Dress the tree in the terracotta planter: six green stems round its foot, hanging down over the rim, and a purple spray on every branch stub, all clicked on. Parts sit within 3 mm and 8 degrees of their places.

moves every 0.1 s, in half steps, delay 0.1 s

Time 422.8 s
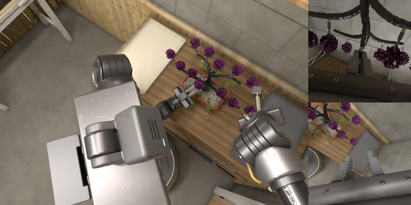C574 R578675292538583540586452518036e567596209 L547745344582478552445489582006e430749320

hold
hold
hold
L498500501498500504500
hold
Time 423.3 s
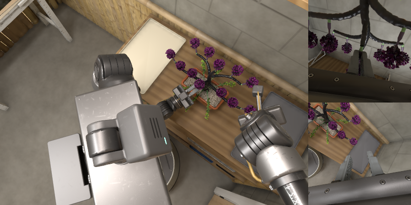C574 R578675292538584540586452518036e567596209 L547745344582479553445489582006e429749320

L498498501
hold
hold
L500498500500500500520
hold
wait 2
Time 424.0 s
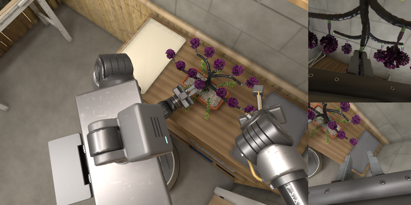C574 R579675292538584540586452518036e567596209 L548745344583480553445489582010e429749319

hold
hold
L485504492
L462510477
L435508466500504500540
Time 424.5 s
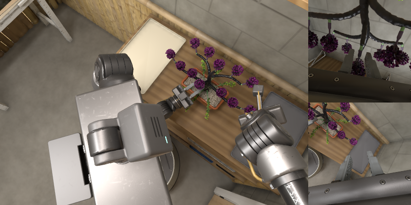C574 R579675292538584540586452518036e567596209 L546745343583481553445489583026e428748319

L412502467502510499540
L402486473506516498540
L397470479510520494540
L401458478512518493540
L407458476512516493535
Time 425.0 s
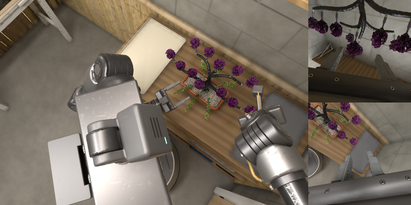C574 R578675292538584540586452518036e567596209 L525742336587477543454486587082e408738323

L422462472512510493500
L434472471513506494500
L457482476512502495500
L480492488507502496500
hold
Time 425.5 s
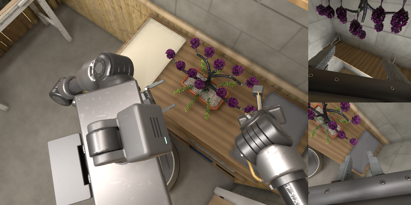C574 R578675292538584540586452518036e567596209 L509736331589470535459480589110e394725330

hold
hold
hold
hold
hold
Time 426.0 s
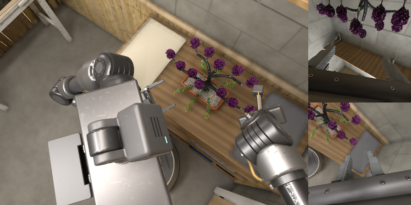C574 R578675292538584540586452518036e567596209 L509735330589469534459479589110e393725330

hold
hold
hold
hold
hold
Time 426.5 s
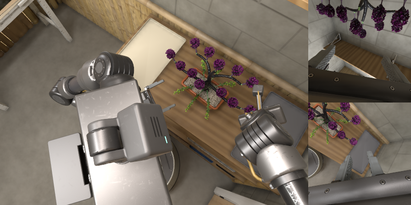C574 R578675292538584540586452518036e567596209 L509735330589469534459479589110e393725330

hold
hold
hold
hold
hold
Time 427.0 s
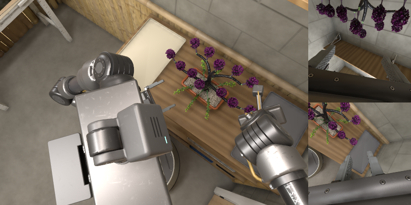C574 R578675292538584540586452518036e567596209 L509735330589469534459479589110e393725330

done
